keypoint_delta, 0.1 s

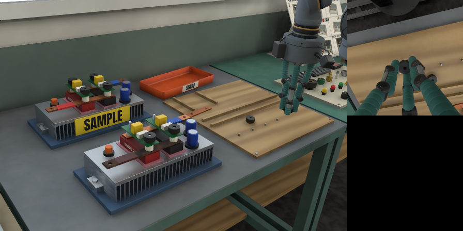R 340 420 919, 0 100 -1, -36 -1 -93, 22. Camera 494, 3 45 89, 100 -6 0

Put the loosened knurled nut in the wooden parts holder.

R515529507499500493505500510
